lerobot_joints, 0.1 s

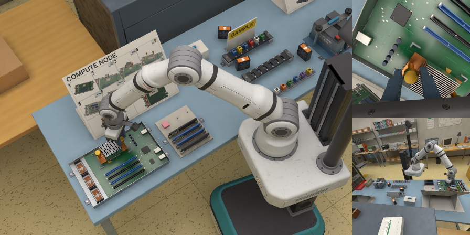R joints 25 46 92 0 42 -168, 593 -252 73, 0 0 -100, 61 79 0, 29. Torso joints 585. Base. Camera 578 657 1558, -13 -52 -84, -94 33 -6
{"j1.pos": 25.4, "j2.pos": 45.9, "j3.pos": 92.1, "j4.pos": 0.3, "j5.pos": 42.0, "j6.pos": -168.1, "grip.pos": 26, "t1.pos": 585.0, "forward.pos": 0.0, "left.pos": 0.0, "turn_left.pos": 0.0}

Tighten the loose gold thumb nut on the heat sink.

{"j1.pos": 25.4, "j2.pos": 45.9, "j3.pos": 92.1, "j4.pos": 0.4, "j5.pos": 42.0, "j6.pos": -168.0, "grip.pos": 15, "t1.pos": 585.0, "forward.pos": 0.2, "left.pos": 0.0, "turn_left.pos": 0.0}
